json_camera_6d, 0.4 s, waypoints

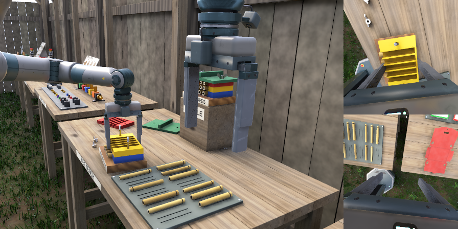R 74 30 532, -2 96 28, 51 25 -82, 128. L -189 115 1169, -2 96 27, 93 -8 35, 110. Base. Camera 495, 2 -96 -28
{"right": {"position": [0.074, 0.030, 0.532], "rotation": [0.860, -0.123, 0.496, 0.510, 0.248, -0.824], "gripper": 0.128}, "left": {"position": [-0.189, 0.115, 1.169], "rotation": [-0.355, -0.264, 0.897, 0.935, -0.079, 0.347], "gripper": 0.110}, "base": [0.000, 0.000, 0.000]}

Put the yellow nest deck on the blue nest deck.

{"right": {"position": [0.074, 0.030, 0.531], "rotation": [0.860, -0.124, 0.495, 0.510, 0.247, -0.824], "gripper": 0.128}, "left": {"position": [-0.189, 0.116, 1.169], "rotation": [-0.355, -0.264, 0.897, 0.935, -0.080, 0.347], "gripper": 0.126}, "base": [0.000, 0.000, 0.000]}
